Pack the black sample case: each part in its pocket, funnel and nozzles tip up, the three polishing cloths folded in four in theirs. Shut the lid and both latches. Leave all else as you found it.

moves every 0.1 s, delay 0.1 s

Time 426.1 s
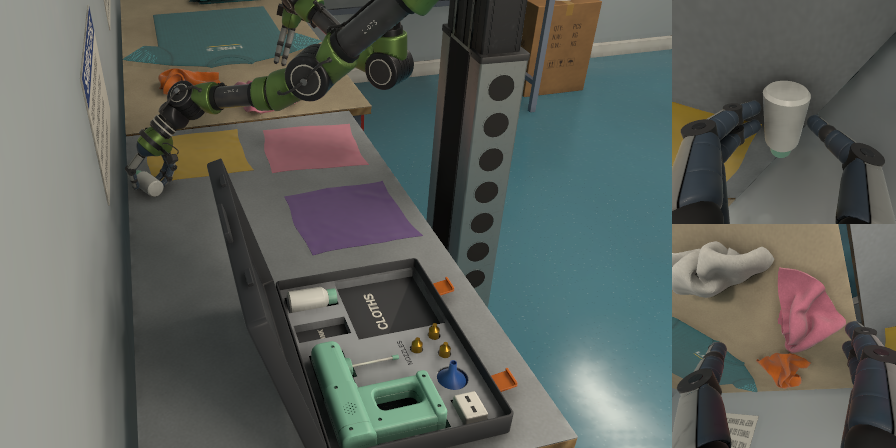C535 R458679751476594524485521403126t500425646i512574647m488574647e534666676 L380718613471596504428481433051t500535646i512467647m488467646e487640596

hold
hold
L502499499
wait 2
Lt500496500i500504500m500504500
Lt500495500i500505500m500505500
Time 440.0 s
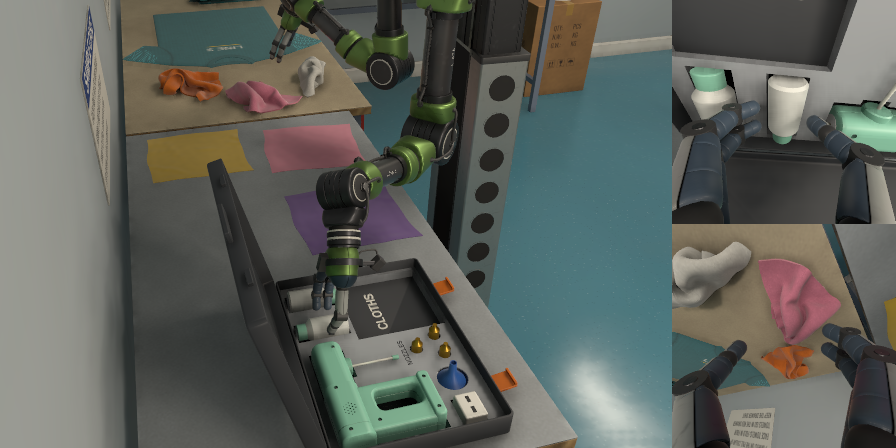C535 R456680748466592521467509406080t500451646i512548647m488548647e534666676 L495711481479598494527500404050t500534645i512466647m488467647e549667573

R490504489491519515500t500511500i500488500m500488500 L497482511500503500500
R490504489491520515500t500512500i500488500m500488500 L495482514500504500500
R489504488491520515500t500504500i500498500m500498500 L494483517500505500500
R489504488491519514500t500510498i500493499m500493499 L492484522500506499500
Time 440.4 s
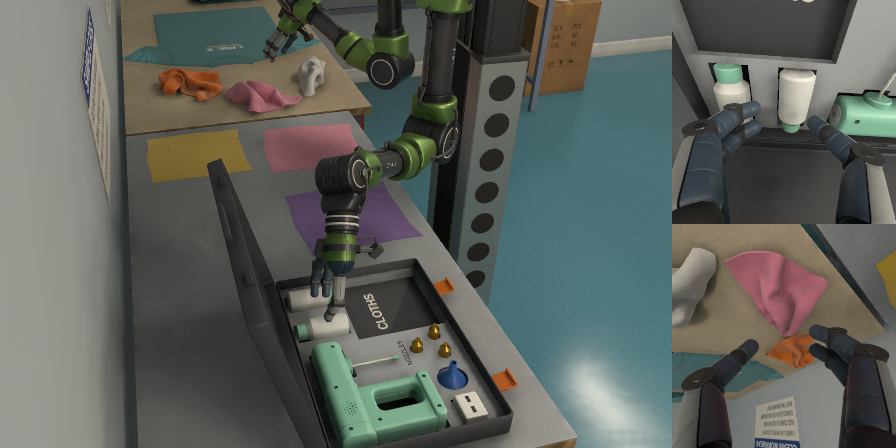C535 R452681744456587520447493415053t500464646i512534647m488534647e534666676 L494705484478597494524500403050t500534645i512467647m488467647e549667574

R489504488491519514500t500504500i500496500m500496500 L490486527500507499500
R489504488490519514500t500509498i500492499m500492499 L487488532500508499500
R488504488490520514500t500521494i500483496m500483496 L486490535500509499500
R488503488490520514500t500505499i500496499m500496499 L485492538501510499500
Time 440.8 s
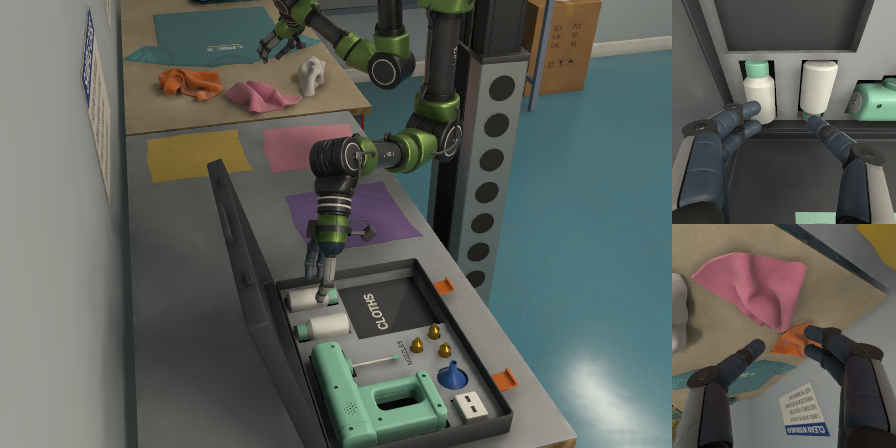C535 R448683740447582522433476430039t500473644i512528646m488528646e535666676 L490701493479598496516499401050t500534645i512467647m488467647e551667577

R488503488491520514500t500493502i500504501m500504501 L484493540501511499500
R488503487491520514500 L484495541501512499500
R489503487491520514500 L483497541501512500500
R488503487490520513500 L483499541501512500500
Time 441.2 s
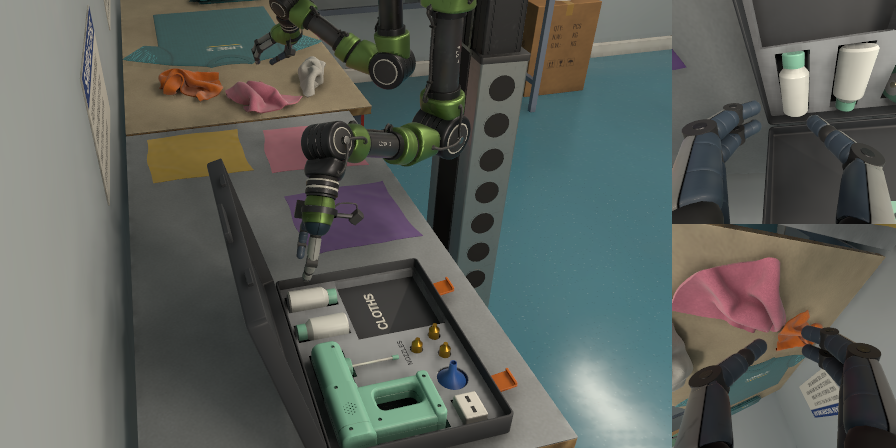C535 R444684736440576527424458449040t500471645i512528646m488528646e535666677 L484699505481598499504499400050t500534645i512467647m488467647e555667580

R488502488490520513500 L483499541501512500500
R488502487490520513500 L483500542501512499500
R488503487490520513500 L483501542501512499500
R488503487490520512500 L482502542501512499500
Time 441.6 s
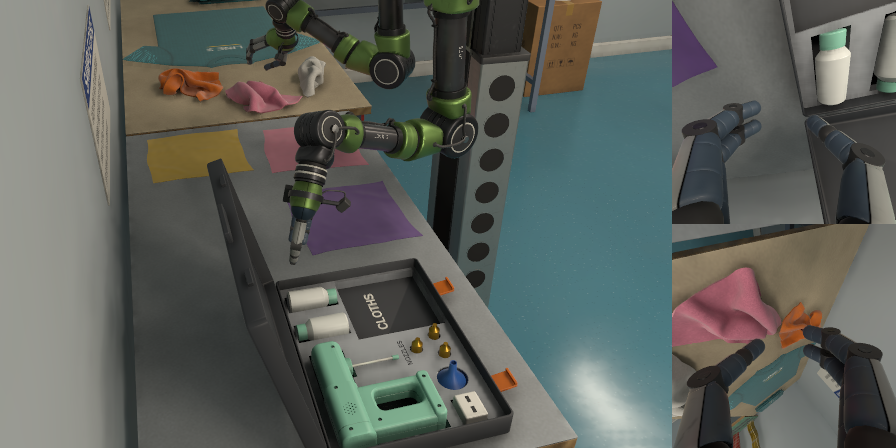C535 R440684732437570533423443472042t500470645i512529646m488529646e536666677 L478699519482598501491500400050t500534645i512467647m488467647e559666581

R488502488490521512500 L481502541501512499500
R487502487490521512500 L480503540501512499500
R487502487490521512500 L480504540501512499500
R487502487490521511500 L479504540501512499500
